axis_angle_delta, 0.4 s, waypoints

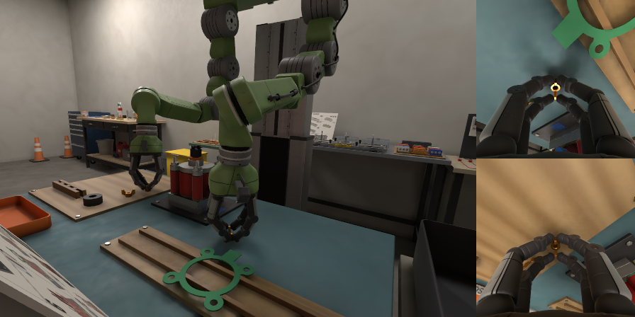R 447 -185 30, 10 10 -99, -70 71 0, 3, tips 19 -9 146, 18 9 147, -18 9 147, -18 -10 147. L 518 176 22, -10 -10 -99, 70 -72 0, 2, tips 19 9 147, 18 -9 147, -18 -10 146, -18 9 146. Base. Camera 889 427 263, -82 -53 -20, -55 84 3

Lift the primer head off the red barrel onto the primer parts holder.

right position: 0.0 0.0 0.0; gripper: 1.2; thumb: 0.0 -0.5 0.0; index: 0.0 0.5 0.0; middle: 0.0 0.5 0.0; ring: 0.0 -0.4 0.0
left position: 0.0 0.0 0.0; gripper: 1.2; thumb: 0.0 0.4 0.0; index: 0.0 -0.5 0.0; middle: 0.0 -0.4 0.0; ring: 0.0 0.4 0.0
base: 0.0 0.0 0.0
